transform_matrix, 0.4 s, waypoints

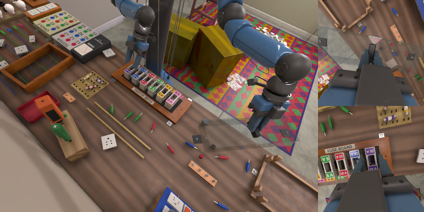R 421 -60 951, 37 -21 -91, -49 -87 0, 44. L 709 457 1054, 32 9 -94, 27 -96 0, 18. Base. Camera 1002 107 1529, -53 1 -85, -16 98 11
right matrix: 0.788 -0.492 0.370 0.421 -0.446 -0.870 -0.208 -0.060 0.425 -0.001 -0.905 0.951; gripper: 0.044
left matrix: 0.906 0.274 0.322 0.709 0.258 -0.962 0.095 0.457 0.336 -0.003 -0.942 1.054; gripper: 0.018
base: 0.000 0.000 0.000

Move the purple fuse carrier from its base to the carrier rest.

right matrix: 0.788 -0.492 0.370 0.420 -0.446 -0.870 -0.208 -0.060 0.424 -0.001 -0.905 0.923
left matrix: 0.906 0.274 0.324 0.709 0.257 -0.962 0.095 0.456 0.337 -0.003 -0.941 1.055; gripper: 0.000
